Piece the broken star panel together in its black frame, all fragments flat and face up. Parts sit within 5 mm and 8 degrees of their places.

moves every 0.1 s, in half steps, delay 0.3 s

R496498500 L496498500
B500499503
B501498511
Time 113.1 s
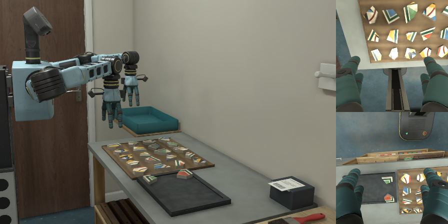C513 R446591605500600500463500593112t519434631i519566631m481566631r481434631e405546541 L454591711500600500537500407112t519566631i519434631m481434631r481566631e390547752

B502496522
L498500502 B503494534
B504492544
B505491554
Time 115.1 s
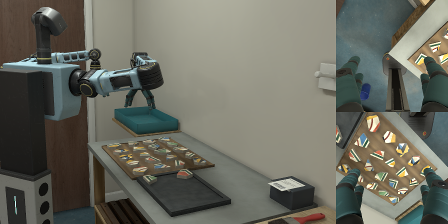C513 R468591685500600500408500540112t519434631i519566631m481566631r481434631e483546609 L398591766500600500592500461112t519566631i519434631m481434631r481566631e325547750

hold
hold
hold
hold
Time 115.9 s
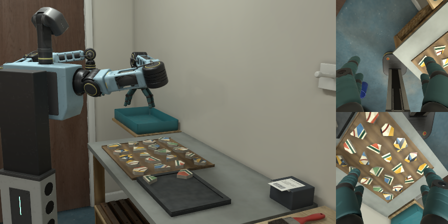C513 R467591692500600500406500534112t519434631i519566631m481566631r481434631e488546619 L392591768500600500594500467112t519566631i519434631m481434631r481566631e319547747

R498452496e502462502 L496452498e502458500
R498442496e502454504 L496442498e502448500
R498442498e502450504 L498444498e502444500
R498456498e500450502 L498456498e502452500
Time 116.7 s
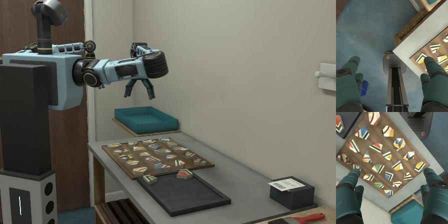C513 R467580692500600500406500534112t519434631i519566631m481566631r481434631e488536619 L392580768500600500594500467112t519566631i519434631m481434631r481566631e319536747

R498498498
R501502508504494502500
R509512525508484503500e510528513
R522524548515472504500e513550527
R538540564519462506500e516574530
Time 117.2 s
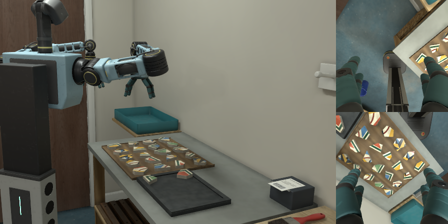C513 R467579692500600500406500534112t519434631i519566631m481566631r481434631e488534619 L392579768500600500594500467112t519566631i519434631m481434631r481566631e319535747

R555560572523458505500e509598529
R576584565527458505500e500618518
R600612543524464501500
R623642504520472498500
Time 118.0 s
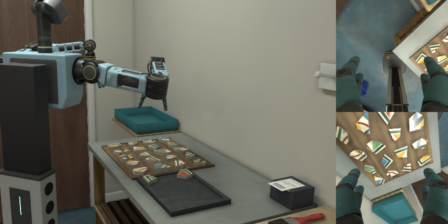C513 R486599708491598518400491497112t519434631i519566631m481566631r481434631e488561623 L392579768500600500594500467112t519566631i519434631m481434631r481566631e319535747

R583644299470500485500e431544426
R555606322473500489500e445524440
R531568371479500492500e463512460
R514534428
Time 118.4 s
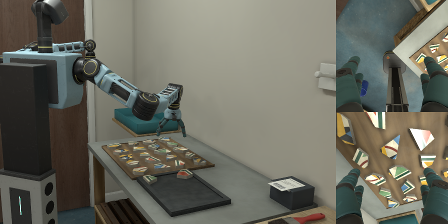C513 R509630687495599514400496491112t519434631i519566631m481566631r481434631e477579611 L392579768500600500594500467112t519566631i519434631m481434631r481566631e319535747

R505512471492500497500
hold
R498498498498500498500
hold
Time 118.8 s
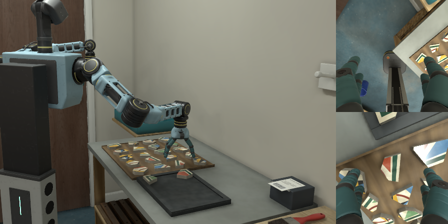C513 R516645663499600502400499491112t519434631i519566631m481566631r481434631e469582602 L392579768500600500594500467112t519566631i519434631m481434631r481566631e319535747

hold
R498500496t500511500i500490500m500490500r500510500
R498502496t500512500i500488500m500488500r500512500
R498506496t500511500i500489500m500489500r500511500
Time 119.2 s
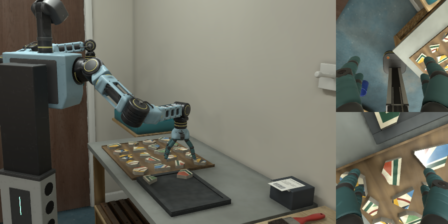C513 R517645662500600500400500491112t519434631i519566631m481566631r481434631e469582602 L392579768500600500594500467112t519566631i519434631m481434631r481566631e319535747

R498506498t500511499i500490499m500490499r500510499
R498506498t500511500i500489500m500489500r500511500
R498506498t500511500i500489500m500489500r500511500
R498506498t500512500i500488500m500488500r500512500
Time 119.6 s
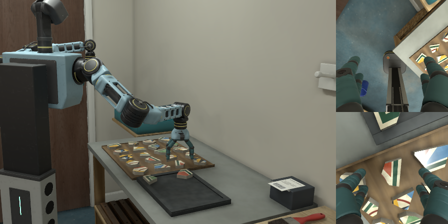C513 R517646661500600500400500491094t519446631i519555632m481555632r481445632e468582602 L392579768500600500594500467112t519566631i519434631m481434631r481566631e319535747

R498506498t500512500i500489500m500489500r500511500
R498506500t500505500i500489500m500489500r500511500
R498506500t500505500i500495500m500495500r500505500
R498506498i500495500m500495500r500505500
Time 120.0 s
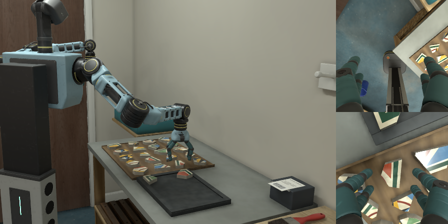C513 R517647661500600500400500491068t519459631i519543631m481543631r481457631e468582602 L392579768500600500594500467112t519566631i519434631m481434631r481566631e319535747

R498506498t500508498i500490498m500490498r500510498
R498506498t500501500i500499500m500499500r500501500
R496506498i500501500m500501500r500499500
R496506498i500503501m500503501r500497501
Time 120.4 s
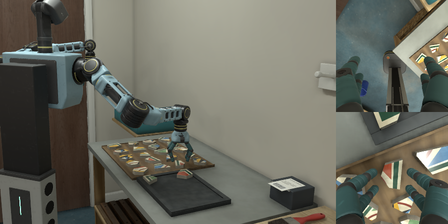C513 R517649661500600500400500491052t519467631i519535631m481535631r481465631e469582603 L392579768500600500594500467112t519566631i519434631m481434631r481566631e319535747

R498506498i500501500m500501500r500499500
R498508498
R498512498
R498516500
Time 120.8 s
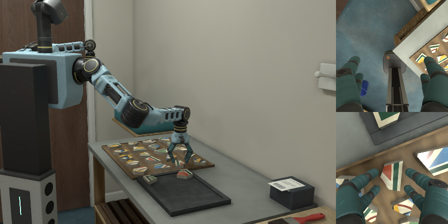C513 R517650661500600500400500491048t519468631i519532631m481532631r481468631e468583603 L392579768500600500594500467112t519566631i519434631m481434631r481566631e319535747

R498518500
hold
hold
hold
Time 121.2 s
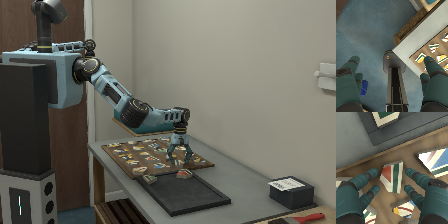C513 R517652661500600500400500491048t519468631i519532631m481532631r481468631e468583603 L392579768500600500594500467112t519566631i519434631m481434631r481566631e319535747

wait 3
R496498496
hold
hold
R496496498
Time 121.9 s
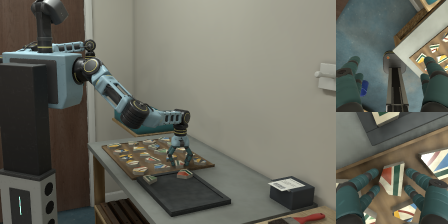C513 R517654661500600500400500491048t519468631i519532631m481532631r481468631e468583604 L392579768500600500594500467112t519566631i519434631m481434631r481566631e319535747

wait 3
R498500500
R498502502
hold
hold
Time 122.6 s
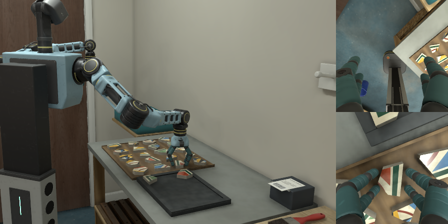C513 R516654661500600500400500491048t519468631i519532631m481532631r481468631e468583603 L392579768500600500594500467112t519566631i519434631m481434631r481566631e319535747

R498498498
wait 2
Rt500510500i500490500m500490500r500510500
Rt500504499i500495499m500495499r500505499
Rt500504500i500496500m500496500r500504500
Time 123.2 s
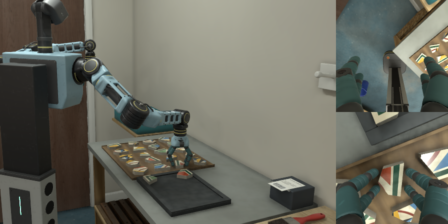C513 R516654662500600500400500491048t519468631i519532631m481532631r481468631e468584604 L392579768500600500594500467112t519566631i519434631m481434631r481566631e319535747

Rm500495500r500505500
Rt500500501
hold
Rt500505499i500493499m500495499r500505499
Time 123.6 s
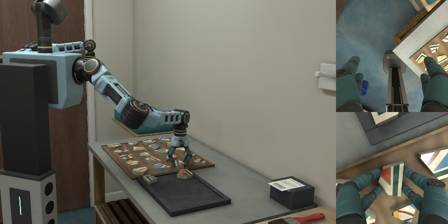C513 R516654662500600500400500491038t519473631i519527631m481527631r481473631e468584604 L392579768500600500594500467112t519566631i519434631m481434631r481566631e319535747

Rt500509497i500487497m500489496r500512496
Rt500512496i500483495m500484494r500517494
Rm500484495r500516495
R498488498i500483495
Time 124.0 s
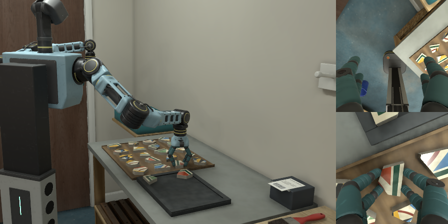C513 R516654662500600500400500491036t519474631i519527631m481525631r481475631e468584604 L392579768500600500594500467112t519566631i519434631m481434631r481566631e319535747

R498468498
R498454496500504500500
R500452496500514500500
R501462490500534500500
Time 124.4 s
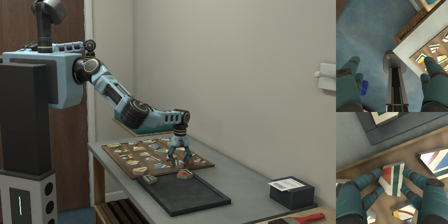C513 R516654661500600500400500491034t519475630i519526631m481524631r481477631e468584603 L392579768500600500594500467112t519566631i519434631m481434631r481566631e319535747

R502474484500556500500
R505484473500572500500
R506492467500582500500
R509496457500586500500
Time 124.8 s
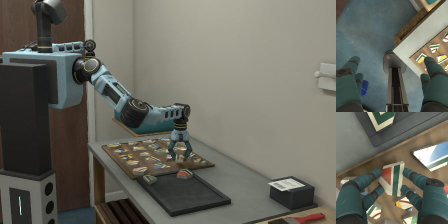C513 R517646661500600500400500503034t519475630i519526631m481524631r481477631e468582602 L392579768500600500594500467112t519566631i519434631m481434631r481566631e319535747

R510500450500588500500
R513498442500588500500
R516498434498588500500
R518498429498588500500
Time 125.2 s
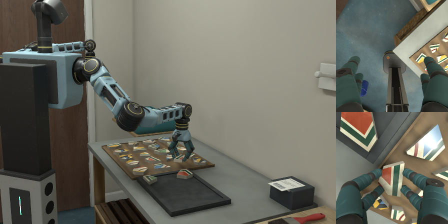C513 R518645655500600501412500548034t519475630i519526631m481524631r481477631e464585601 L392579768500600500594500467112t519566631i519434631m481434631r481566631e319535747

R517500425498586500500
R518498427500586500500e474522503
R517498425500588500500
R518498427500588500500
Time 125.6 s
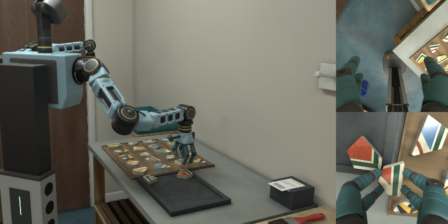C513 R521645644500600500448500586034t519475630i519526631m481524631r481477631e459589600 L392579768500600500594500467112t519566631i519434631m481434631r481566631e319535747

R518500427498588500500
R516498430498586500500
R516498434498586498500
R513498440498588498500
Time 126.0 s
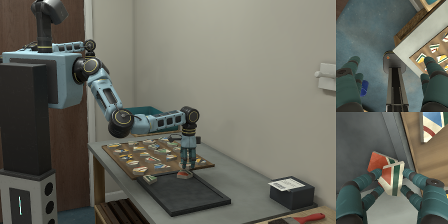C513 R525645632500600501497499600034t519475630i519526631m481524631r481477631e455592600 L392579768500600500594500467112t519566631i519434631m481434631r481566631e319535747

R510500448498588500500
R509502457500586500500
R508506465500584500500
R505508475500574498500t500509498r500514496
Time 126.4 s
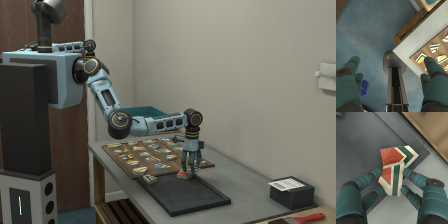C513 R528645621500600500547500588034t519475630i519526631m481524631r481477631e454594601 L392579768500600500594500467112t519566631i519434631m481434631r481566631e319535747

R502508484498558500500
R501506488498538500500
hold
R498500496
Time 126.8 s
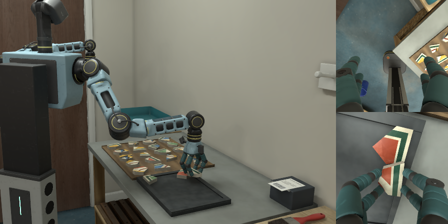C513 R529647615500600501582500557034t519475631i519526631m481524631r481477631e453596604 L392579768500600500594500467112t519566631i519434631m481434631r481566631e319535747

hold
hold
R496502500500496498500
R496506500
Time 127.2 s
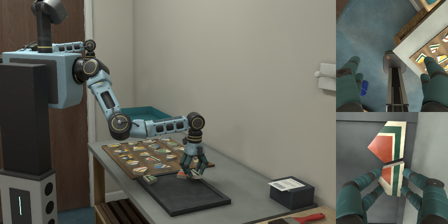C513 R530647614500600500589500546034t519475631i519526631m481524631r481477631e454597605 L392579768500600500594500467112t519566631i519434631m481434631r481566631e319535747

R496508500500496500500
R498506500
R498508500
R498510500
